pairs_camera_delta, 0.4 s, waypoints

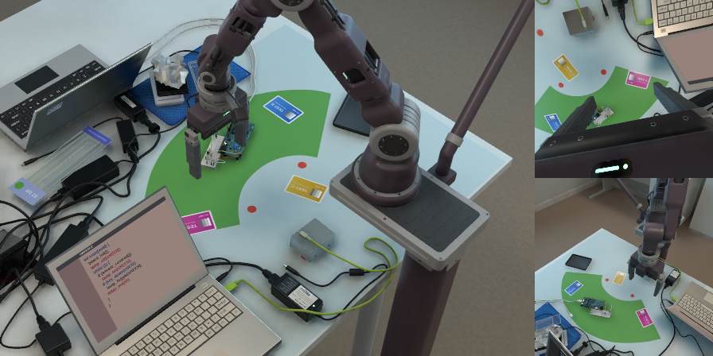R -95 -45 1724, -3 66 75, -69 52 -49, 110. Camera 1458, 3 -66 -75

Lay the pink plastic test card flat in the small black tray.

position x=-3 y=+8 z=+9 rotation rx=+0.7 ry=-4.0 rz=-3.1 grip=-40
